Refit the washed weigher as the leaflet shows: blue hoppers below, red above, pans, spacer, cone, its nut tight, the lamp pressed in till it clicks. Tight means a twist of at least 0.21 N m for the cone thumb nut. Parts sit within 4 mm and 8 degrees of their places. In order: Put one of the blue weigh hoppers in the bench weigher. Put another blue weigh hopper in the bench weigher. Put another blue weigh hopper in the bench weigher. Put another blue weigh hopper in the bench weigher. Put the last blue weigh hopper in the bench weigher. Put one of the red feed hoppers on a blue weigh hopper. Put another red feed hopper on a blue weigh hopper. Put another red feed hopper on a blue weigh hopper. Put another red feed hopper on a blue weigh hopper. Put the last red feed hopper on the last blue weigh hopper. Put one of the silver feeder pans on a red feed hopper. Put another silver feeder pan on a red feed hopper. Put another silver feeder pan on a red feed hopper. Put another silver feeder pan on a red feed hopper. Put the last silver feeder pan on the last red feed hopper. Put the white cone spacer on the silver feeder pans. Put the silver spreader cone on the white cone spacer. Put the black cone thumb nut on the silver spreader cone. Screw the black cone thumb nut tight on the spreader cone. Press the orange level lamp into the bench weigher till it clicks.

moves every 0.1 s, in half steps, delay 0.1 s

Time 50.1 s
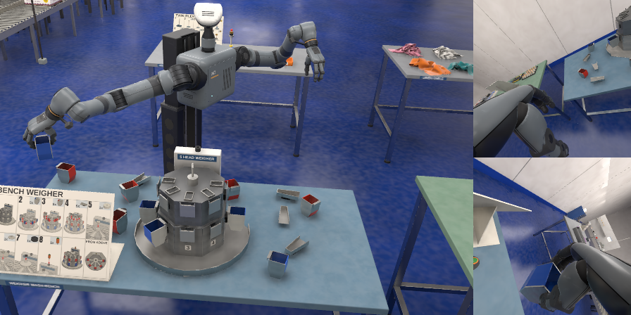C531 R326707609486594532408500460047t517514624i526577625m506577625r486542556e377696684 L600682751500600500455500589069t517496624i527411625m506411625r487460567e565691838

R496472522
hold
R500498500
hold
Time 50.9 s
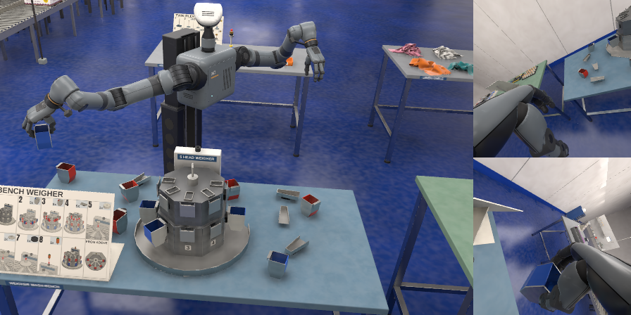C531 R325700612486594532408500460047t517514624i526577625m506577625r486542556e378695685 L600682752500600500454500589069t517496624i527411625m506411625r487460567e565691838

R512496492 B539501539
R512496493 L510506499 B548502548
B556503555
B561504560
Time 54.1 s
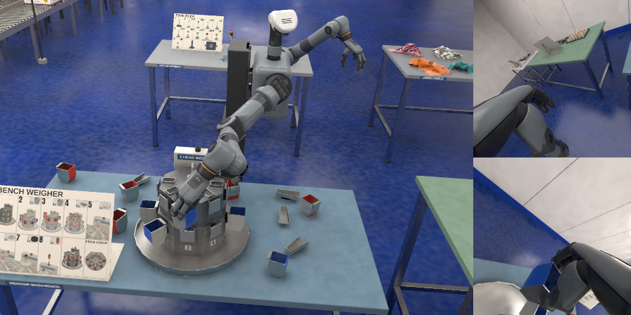C531 R468722525472594522440501420047t518514624i526578625m506577625r486543556e504695622 L658682797500600500416500554069t517496624i527411625m506411625r487460567e584691854

R498600473497504501500
R527596486499506502500
R553590497499508502500
R574576505497510501500
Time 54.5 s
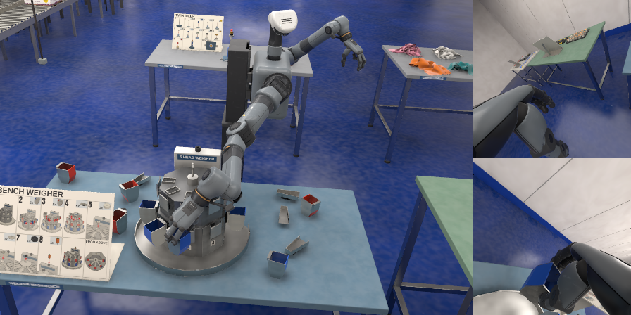C531 R467743519472593523438501422047t518514624i526578625m506577625r486543556e514698616 L658682796500600500416500554069t517496624i527411625m506411625r487460567e584691854

R587560511497510501500t500521496
R597534517498510499500
R605510524501510498500
R602490532501512498500
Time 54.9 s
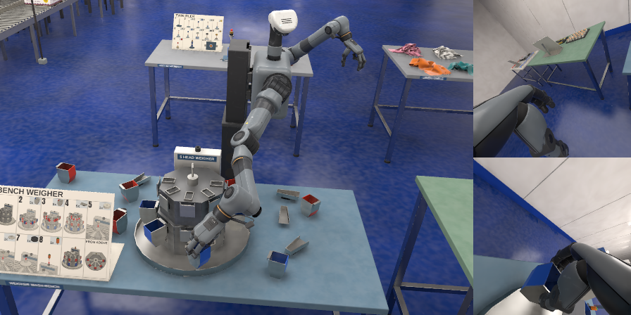C531 R485756521474594523432499427047t517514624i526577625m506577625r486543556e518708619 L658682796500600500416500554069t517496624i527411625m506411625r487460567e584691854

R596478542500510500500
R567472559502508501500
R534470575503508499500e467528543
R501474575
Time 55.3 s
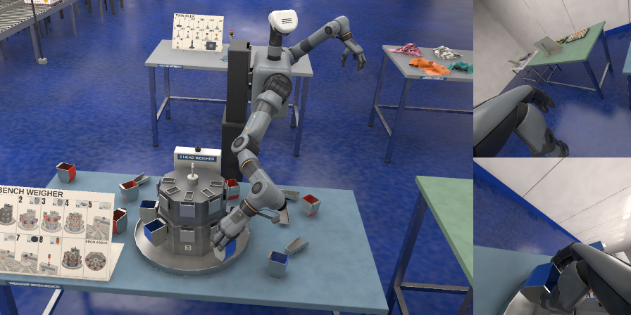C531 R505752530475594524427498431047t516514624i526577625m506578625r486543556e518716625 L659682796500600500416500554069t517496624i527411625m506411625r487460567e584691854

R480482560
R481490535
R491496511
hold
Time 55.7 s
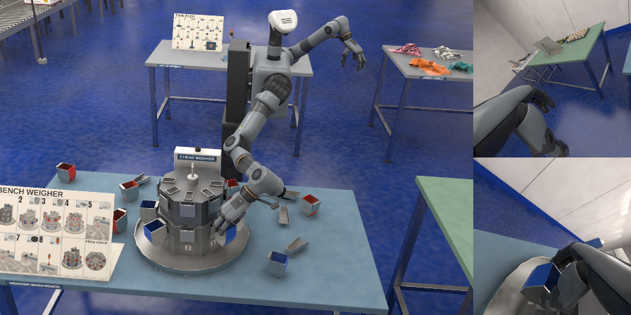C531 R503749543476594525426499433047t516514624i526577625m506578625r486543556e510720634 L658682797500600500416500554069t517496624i527411625m506411625r487460567e584691854

hold
R489508510503502499500
R480518518
R482522517
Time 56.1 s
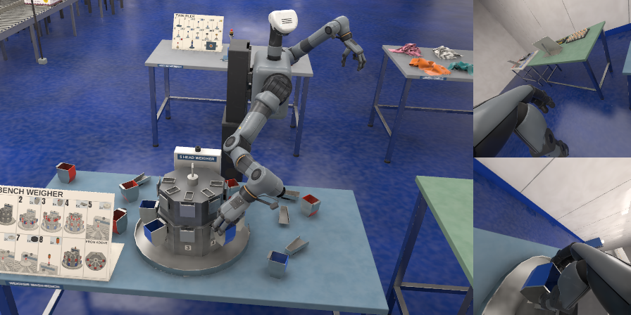C531 R502749543476594526425500433047t516514624i526577625m506578625r486543556e510721634 L658682796500600500416500554069t517496624i527411625m506411625r487460567e584691854

R492520509
R498522503
R500524500
R500522500
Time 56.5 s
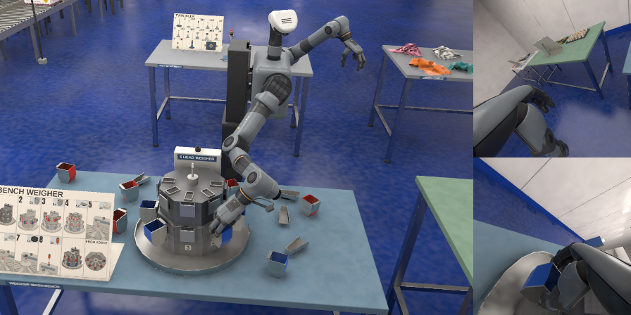C531 R500755546477593527425501434047t516514624i526577625m506578625r486543556e509722637 L658682796500600500416500554069t517496624i527411625m506411625r487460567e584691854

R500516500t503521496
R500508500
hold
hold
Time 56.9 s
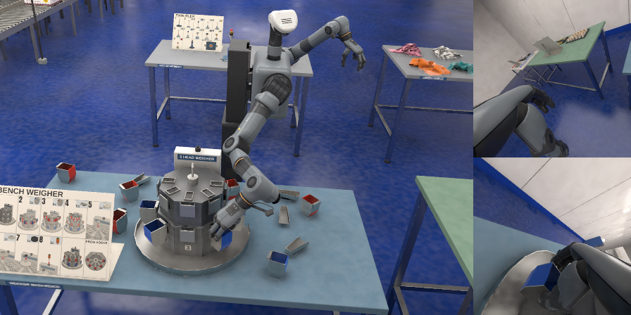C531 R500758545477593527425500434047t517514624i526577625m506577625r486543556e510723637 L658682796500600500416500554069t517496624i527411625m506411625r487460567e584691854

hold
Rt500511499i500495499m500495499
R500496500t499500500i500499500m500499500
R501490498t500499500i500501500m500501500
R504482498t500499500i500502500m500502500
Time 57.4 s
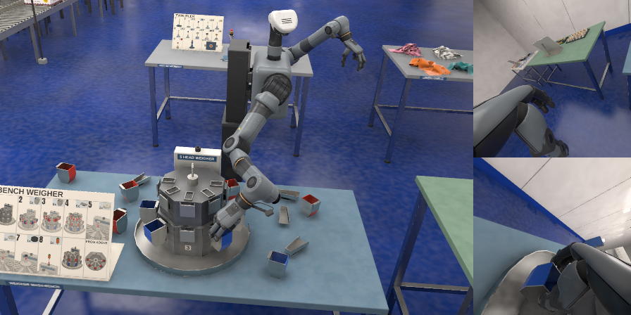C531 R500758545477593527425501434049t517513624i526578625m506578625r486543556e510723637 L658682796500600500416500554069t517496624i527411625m506411625r487460567e584691854

R505470496t500499500i500503500m500502500
R510458492t500498500i500503500m500503500
R536452482498492499500t500492500i501508500m500508500r500498504
R570456472495482497500t500492500i501509500m500509500r500497506
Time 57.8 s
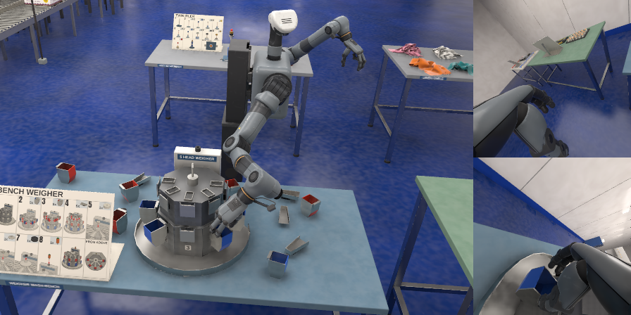C531 R502751544477594527425500433054t517511624i527581625m506581625r486543556e510722635 L658682797500600500416500554069t517496624i527411625m506411625r487460567e584691854

R593470465494476494500r500497507e522492476
R601486465494474494500r500499506
R606496468495472492500r500500504
R609500470494470491500r500500503
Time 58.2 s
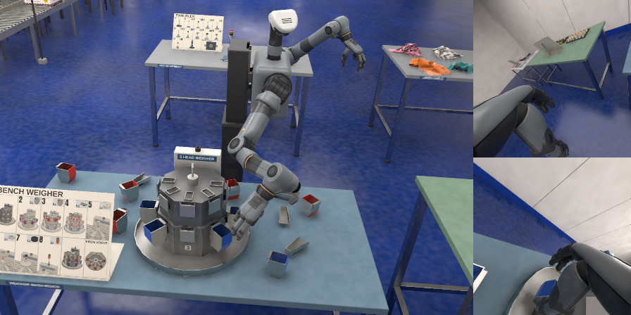C531 R522745537476595518439500421069t517504624i527589625m506589625r487540564e515720630 L658682797500600500416500554069t517496624i527411625m506411625r487460567e584691854

R611504478494470491500
R610508487495472492500r500500501e528506489
R611514495496474491500
R609518498498476492500
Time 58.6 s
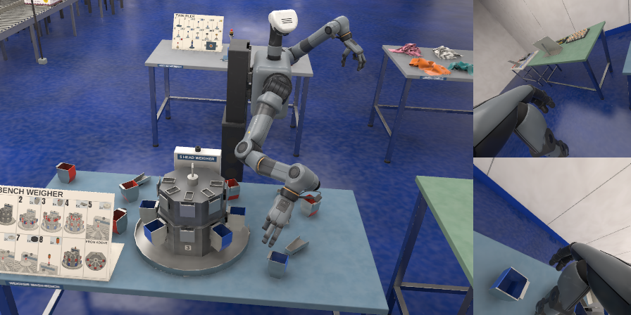C531 R546747532478597510457499410069t517503624i527590625m506589625r487540566e522722627 L658682797500600500416500554069t517496624i527411625m506411625r487460567e584691854

R610522496499484495500
R603522492499494497500
R587522487
R567518486
